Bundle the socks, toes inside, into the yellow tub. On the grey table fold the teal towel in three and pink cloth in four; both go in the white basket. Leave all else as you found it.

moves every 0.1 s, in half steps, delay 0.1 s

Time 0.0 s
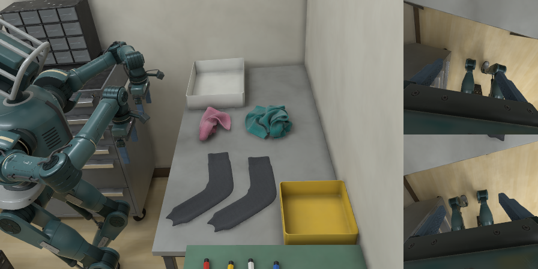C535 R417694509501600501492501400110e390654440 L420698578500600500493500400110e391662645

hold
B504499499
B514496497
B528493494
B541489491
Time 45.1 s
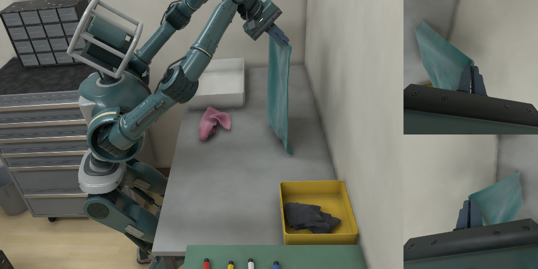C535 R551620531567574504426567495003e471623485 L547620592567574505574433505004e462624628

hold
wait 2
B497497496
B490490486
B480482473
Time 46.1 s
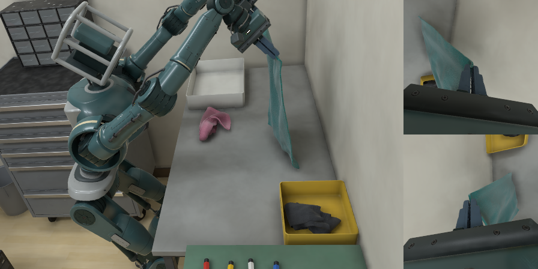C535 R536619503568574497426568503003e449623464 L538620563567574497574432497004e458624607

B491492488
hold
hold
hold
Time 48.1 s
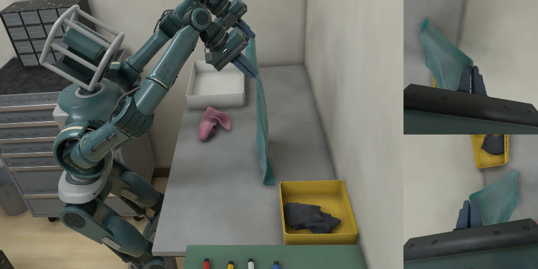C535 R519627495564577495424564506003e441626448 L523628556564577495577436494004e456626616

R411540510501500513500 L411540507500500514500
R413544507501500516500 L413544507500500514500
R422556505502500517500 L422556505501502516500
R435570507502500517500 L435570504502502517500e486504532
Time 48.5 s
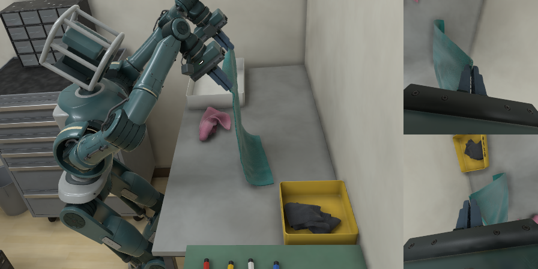C535 R500637496557582495418557507003e438629439 L505637557557582495582443494004e454629625

R440578507501500518500 L442578503504500518500e485504531
R442580505501500518500 L442578503501500518500e495514527
R442580505501500518500 L443580504501500518500e504524524
R445582505502500520500 L445580503501500518500e504524521
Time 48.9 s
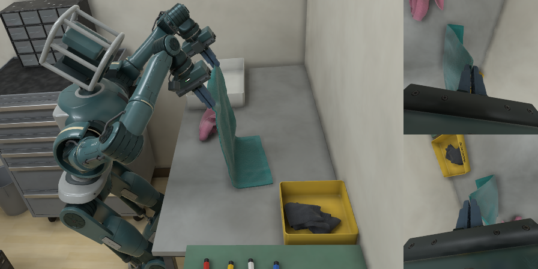C535 R488653497547588496412547507003e437634433 L493653558547588496588453493004e453632631

R445580505504500518500 L445582503501500518500
R445578505502500517500e495522480 L443580504501500518500
R442578505501500521500 L443580504502500523500
R442580505502500526500 L443578504502500526500
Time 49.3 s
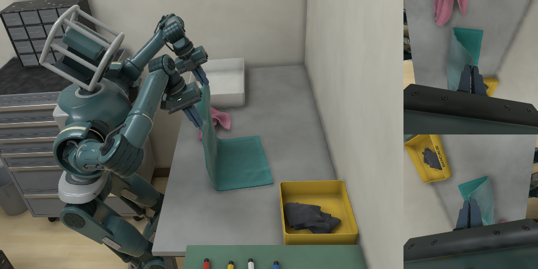C535 R476670498536593497407536508003e436639429 L481670559536593497593464493004e454637635

R445580505503500530500 L445580503502500528500
R443580504503500530500 L443580504503500530500
R442580505502500531500 L443580504502500531500
R443580507502500531500 L445578503502502531500e511532506
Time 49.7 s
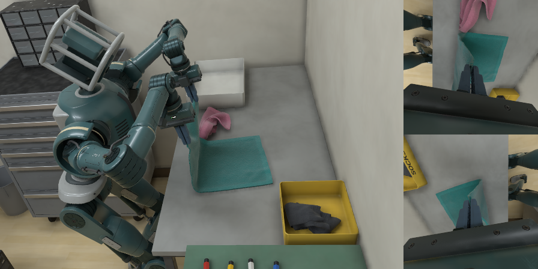C535 R464686499516599499402516508003e438646427 L469687560516599499598484492004e457644636

R445576505503500530500 L446578504502502531500
R449570504503500527500e506530495 L449572504502500528500
R459558503502500523500 L459558503502500523500
R470542503501500516500 L472540502501500516500
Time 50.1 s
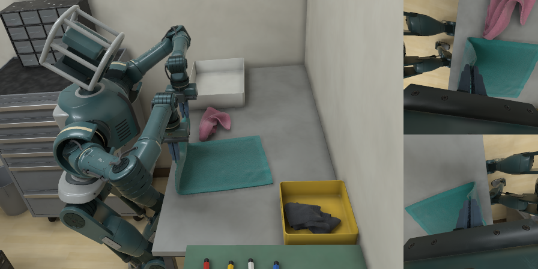C535 R453702500495600500400495508003e440653426 L458702561495600500600505492004e459651637

R484520501503500509500 L484522501
R494506500
hold
L501498499501500501500
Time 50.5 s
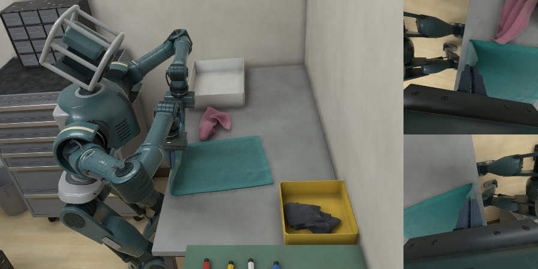C535 R450706500490599501401490508003e440655425 L455706561491600500599509492004e459653637

hold
L500500500
hold
hold
hold
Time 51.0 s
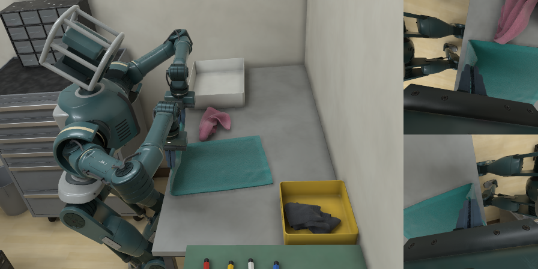C535 R450706500490599501401490508003e440655426 L456706561490600501599510492004e459653637

L501500501
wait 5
R500500500499500501500
hold
R506502500 L503502500
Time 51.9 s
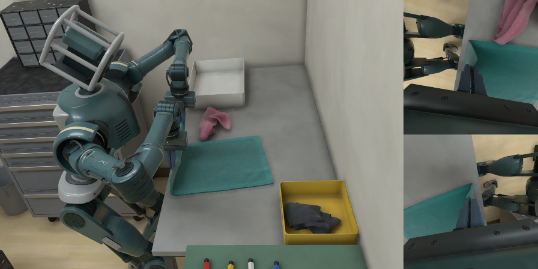C535 R450706500490599501401490508003e440655426 L456706561490600501599510492004e459653637

R518510502500498503500 L514508503500498503500
R537518504500496503500 L530516505500496506500
R556524507500494506500 L545524510498494507500
R566530509500494508500 L552532511500494508500
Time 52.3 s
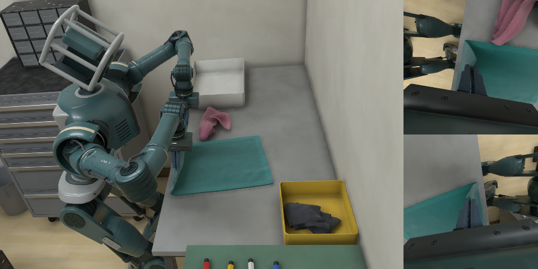C535 R457709501487599500401487506003e443657428 L461709562487599500599513494004e460656638

R569538509500494508500 L555538511500494508500
R569542509500494506500 L555542509501494507500
R566544509500494506500e530516535 L553544510500494506500
R565548508500494506500 L553546510500494506500
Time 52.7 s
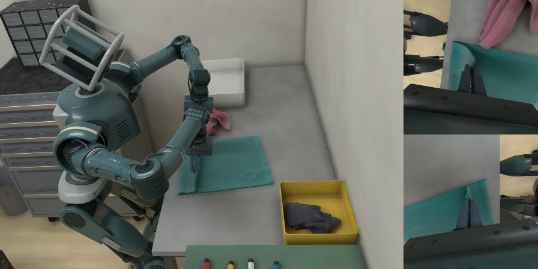C535 R472717503481598499402481501003e450662435 L473718564482598500598518499004e461662637

R563550509500494506500 L551550510501494507500e509522492
R562554507501494507500 L549554508501494507500e510520488
R556554507501496507500 L545554507500496506500
R549552506501496504500 L539550507500496506500
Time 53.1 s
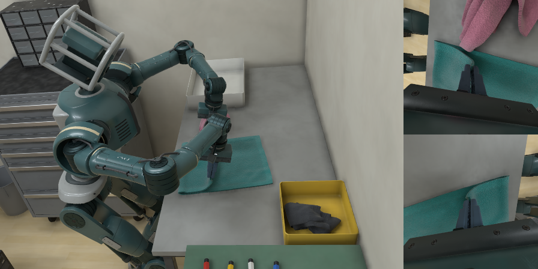C535 R485728505476597499403476498003e456667443 L483728566477597499597523502004e463667635

R535544505 L528544506
R521532502500498500500 L518532505500498503500
R508516500 L507516502
R503506500 L501504499500498500500
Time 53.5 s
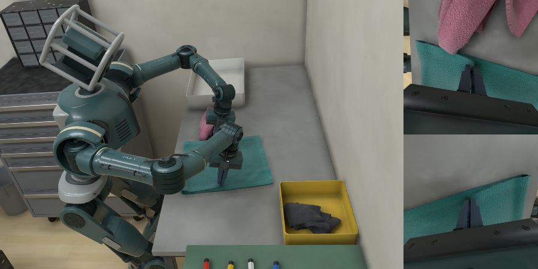C535 R490735505475597498403475496003e458671447 L487735567475597499597525504004e464670633

hold
L500498500
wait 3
L500498500
hold
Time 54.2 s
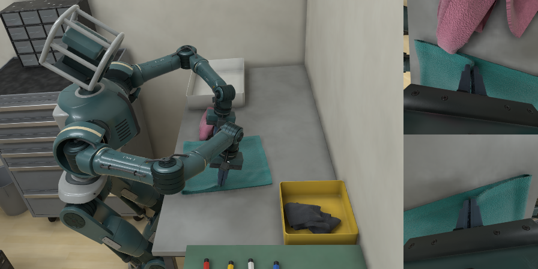C535 R490735505476597498403475496003e458671447 L487735567475597499597525504004e464670633

hold
hold
R500498500500500500538 L500500500500500500536
L500498500
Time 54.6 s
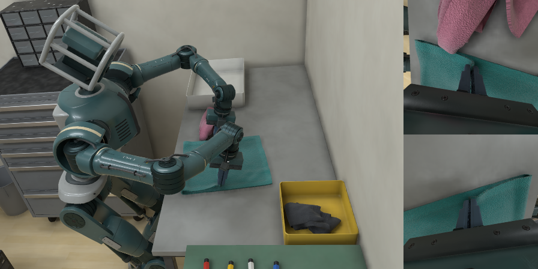C535 R490735505476597498403476496007e458671447 L487735567475597499597525504004e464670633

R500496500
R503494500 L501494501
R510482502 L508482500
R521466502 L520466501
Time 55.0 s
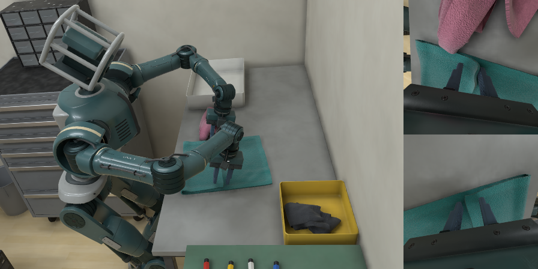C535 R491734506476597499403475496041e458671447 L488733567475597499597525504040e464669633

R538450503500500497500 L538450500500500497500
R557444502502500493500 L558442503500500492500
R586458504500498486500 L586458504502500484500
R612482505501500480500 L612482505502500479500
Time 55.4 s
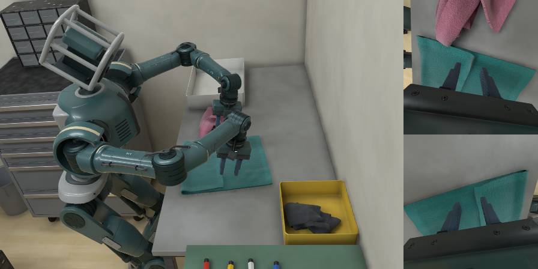C535 R503723506481598499402481496041e460666453 L500723567481598499598519504040e466665629

R626498505501500475500 L624498506502500476500
R626504505501500475500 L624506506501500475500
R600518504501500480500 L602522506502500479500
R572536503500500486500 L572540503500502486500
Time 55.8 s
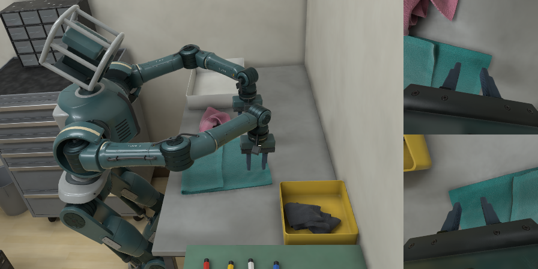C535 R527724508495600500400495496041e465668469 L524724568496600500600504505040e470666620

R542544501 L541548503
R520540501 L520546501502500496500
R506526500 L507528502
R503510500500500497500
